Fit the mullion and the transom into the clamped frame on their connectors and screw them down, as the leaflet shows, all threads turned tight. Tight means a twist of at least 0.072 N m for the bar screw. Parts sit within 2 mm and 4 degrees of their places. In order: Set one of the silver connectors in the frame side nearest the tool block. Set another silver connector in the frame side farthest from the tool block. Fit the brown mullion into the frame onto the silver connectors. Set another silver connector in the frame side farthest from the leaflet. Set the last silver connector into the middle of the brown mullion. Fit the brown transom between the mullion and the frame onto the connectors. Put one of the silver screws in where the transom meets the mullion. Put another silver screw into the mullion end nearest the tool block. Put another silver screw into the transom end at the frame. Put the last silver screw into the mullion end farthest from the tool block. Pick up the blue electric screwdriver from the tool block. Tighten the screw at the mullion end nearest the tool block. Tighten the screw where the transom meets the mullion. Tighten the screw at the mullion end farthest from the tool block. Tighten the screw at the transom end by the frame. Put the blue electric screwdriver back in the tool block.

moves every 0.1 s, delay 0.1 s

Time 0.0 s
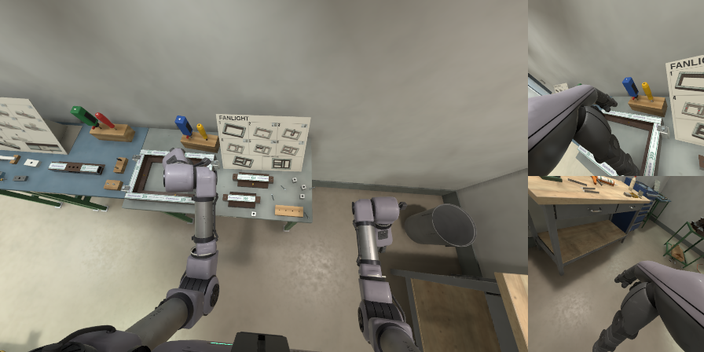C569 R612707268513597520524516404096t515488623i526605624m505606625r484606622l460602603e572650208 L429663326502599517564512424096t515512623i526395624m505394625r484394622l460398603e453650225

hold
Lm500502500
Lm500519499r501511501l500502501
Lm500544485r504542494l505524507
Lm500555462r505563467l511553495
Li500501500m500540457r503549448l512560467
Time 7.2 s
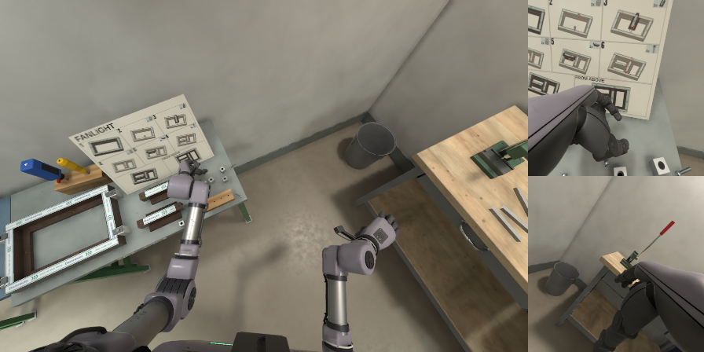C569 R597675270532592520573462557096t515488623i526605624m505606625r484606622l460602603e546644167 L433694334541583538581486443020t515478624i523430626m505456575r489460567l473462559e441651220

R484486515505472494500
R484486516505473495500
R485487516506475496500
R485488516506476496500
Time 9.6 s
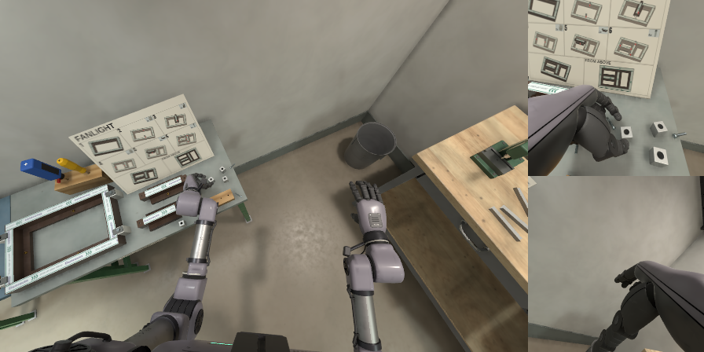C569 R579661289510579561493440580096t515488623i526605624m505606625r484606622l460602603e564642161 L440700321541583538582486444020t515478624i523430626m505456575r489460567l473462559e448651207

L506511505
L503507503
hold
hold
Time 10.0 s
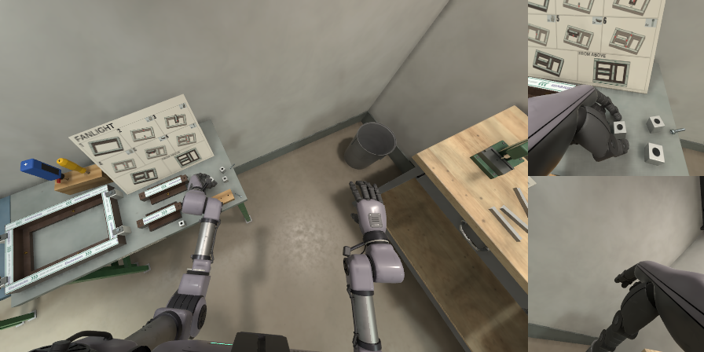C569 R579661289510579561493440580096t515488623i526605624m505606625r484606622l460602603e564642161 L442705323541583538582486444020t515478624i523430626m505456575r489460567l473462559e449651210

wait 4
L499500500
hold
hold
hold
Lt500497500i500503500
Lt500494500i500507500
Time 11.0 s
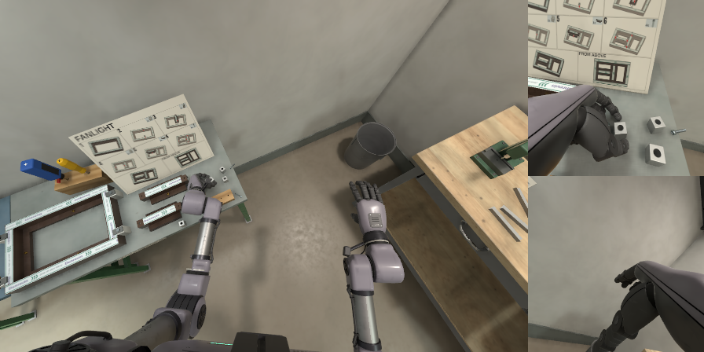C569 R579661289510579561493440580096t515488623i526605624m505606625r484606622l460602603e564642161 L441704323541583538582486444020t515478624i523430626m505456575r489460567l473462559e449651210

Lt499491500i499507500
Lt500496500
Lt500496500i500504500
Lt500501500i500501500
Lt501495499i500506498m500500499r500500499
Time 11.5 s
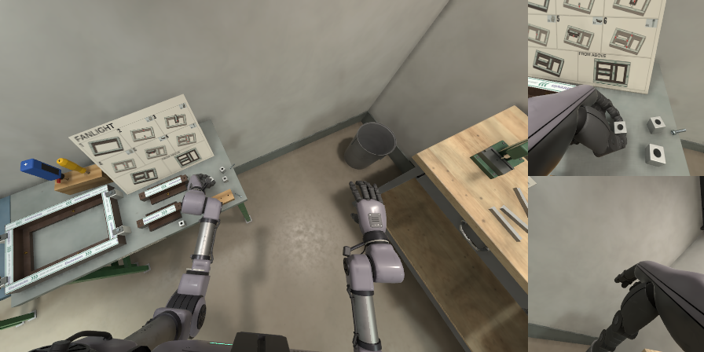C569 R579661289510579561493440580096t515488623i526605624m505606625r484606622l460602603e564642161 L441704323541583538582486444009t515471624i522437626m505456575r489460567l473462559e449651210

Lt501490497i499511496m500500497r500500497l500500498
Lt501486496i499513495
Lm500500497r500500497l500500497
L500491500t502487496m500500497r500500497
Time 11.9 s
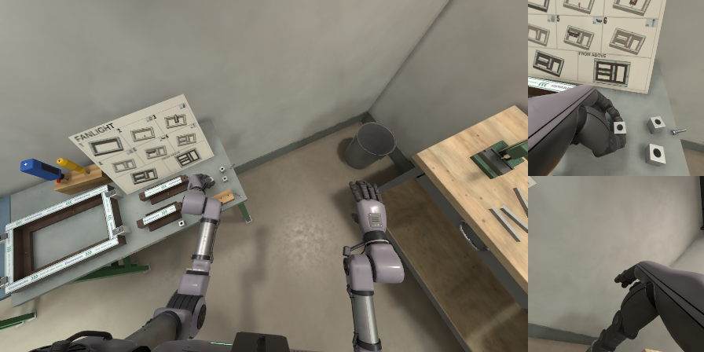C569 R579661289510579561493440580096t515488623i526605624m505606625r484606622l460602603e564642161 L441705323541583538582486444007t514469624i522439625m505456572r489460564l473462557e449651210

L500475500i499512496m500500497r500500497l500500498
L496463498500499500500m500500497r500500497l500500498
L489456496500497500500t503487497m500500497r500500497l500500498
L475462492500494500500
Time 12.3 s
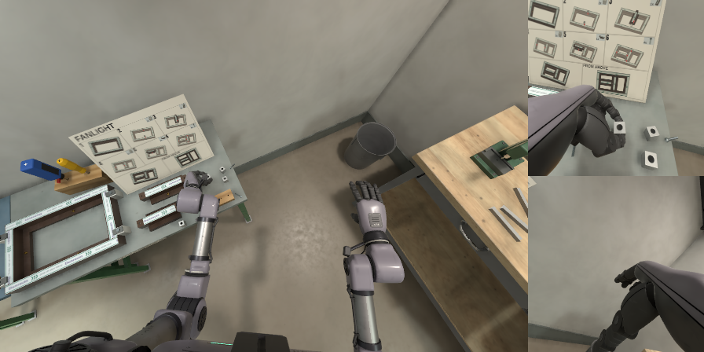C569 R579661289510579561493440580096t515488623i526605624m505606625r484606622l460602603e564642161 L440692322540583539582486445006t514469624i522439625m505456568r489460560l473462555e450651208

L458479487499489500500m500500497r500499497l500499498
L445491482500485500500
L440496480500484500500t504488496i499513495m500500497l500499498
L440497480500484500500m500499498r500498499
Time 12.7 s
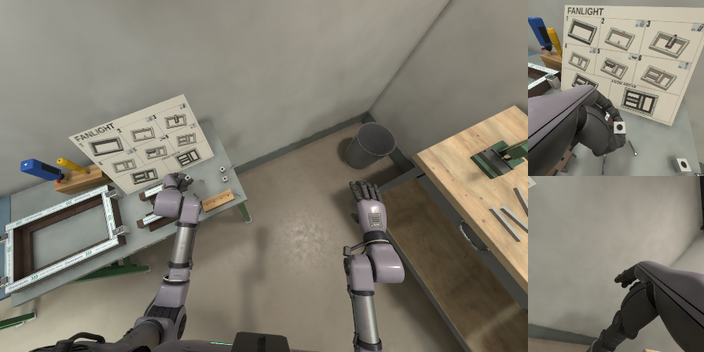C569 R579661289510579561493440580096t515488623i526605624m505606625r484606622l460602603e565642161 L421684316533583546591486460006t514468624i522439625m505456565r488459557l473461552e437651204

L439498481500484501500
L440498481500484501500m500499499l500499499
L439498481500484500500
L440498481500484500500
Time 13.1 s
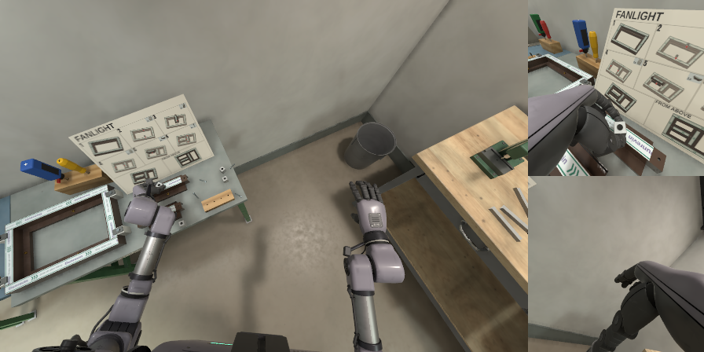C569 R579661289510579561493440580096t515488623i526605624m505606625r484606622l460602603e565642161 L393683308521583552598486483007t515469624i522439625m505455563r488457556l472461551e412644197

L441498481499484500500
L441498481499484500500
L439497481500484501500
L440497481500484501500
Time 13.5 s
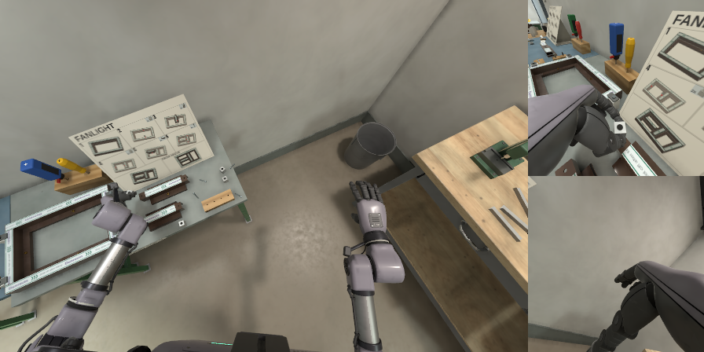C569 R579661289510579561493440580096t515488623i526605624m505606625r484606622l460602603e565641161 L366682300508583555599486507007t515469624i522439625m505455562r488457556l472460551e388629194

L442498481500484500500
L440498481500484500500
L440497481499484500500
L441497481499484500500
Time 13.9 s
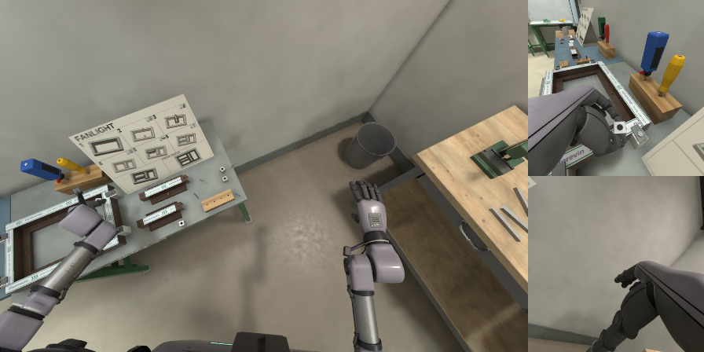C569 R579661289510579561493440580096t515488623i526605624m505606625r484606622l460602603e565642161 L340681292495583556594486530007t515469624i522439625m505455562r488457556l472460551e372611196

L440497481500483501500
L442499482500484501500
L444501483499484500500
L455509486499487500500
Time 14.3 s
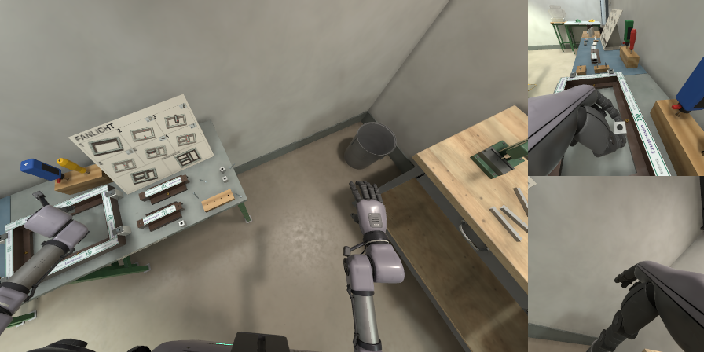C569 R579661289510579561493440580096t515488623i526605624m505606625r484606622l460602603e565642161 L313681284481583553584486552007t515469624i522439625m505455562r488457556l472460551e366602201

L472522491500493501500
L488531495500497501500
L498532499
L502523501
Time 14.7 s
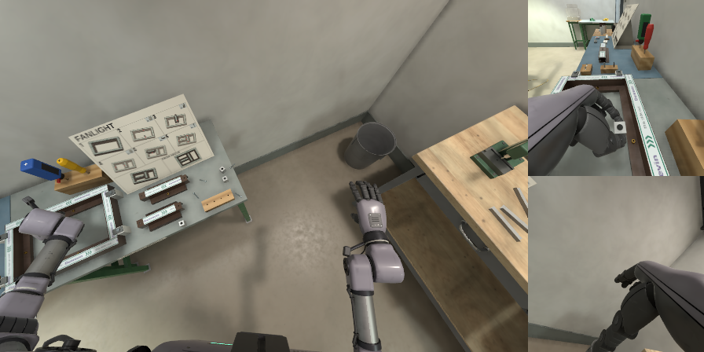C569 R579661289510579561493440580096t515488623i526605624m505606625r484606622l460602603e564642161 L301690280476583551578486561007t515469624i522439625m505455562r488457556l472460551e373614206

L503511501
hold
hold
hold
